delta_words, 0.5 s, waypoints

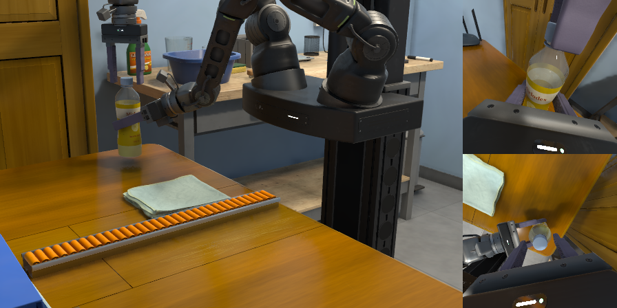R -278 274 1536, 0 100 0, -96 0 26, 65. L -293 395 1540, -88 39 28, 31 0 95, 56. Camera 506, 0 30 95, 100 0 0

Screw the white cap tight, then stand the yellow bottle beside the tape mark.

L right 1 down 10 close 6
